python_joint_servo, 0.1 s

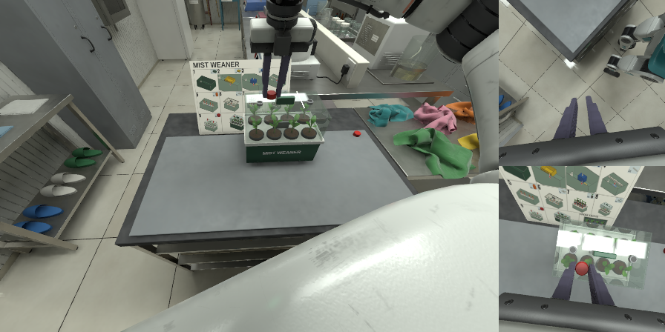R joints 112 42 -96 82 -83 96 -121, 554 -273 281, 15 -6 -99, -33 -94 0, 29. L joints 105 81 -72 123 111 -115 -10, 311 360 291, 1 0 -100, -84 -54 -1, 20. Torso joints 366. Base. Head -23 52. Camera 140 -29 529, 57 -24 -78, -39 -92 0
right.servo_j([1.948, 0.735, -1.683, 1.430, -1.456, 1.668, -2.118])
right.gripper.move(0.029)
left.servo_j([1.829, 1.408, -1.256, 2.146, 1.935, -2.014, -0.169])
left.gripper.move(0.020)
torso.move(0.366)
base.move(0.000, 0.000, 0.000)
head.move(-0.396, 0.899)

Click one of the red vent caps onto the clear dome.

right.servo_j([1.921, 0.618, -1.678, 1.218, -1.475, 1.652, -2.203])
right.gripper.move(0.000)
left.servo_j([1.829, 1.409, -1.256, 2.147, 1.936, -2.014, -0.169])
head.move(-0.394, 0.899)
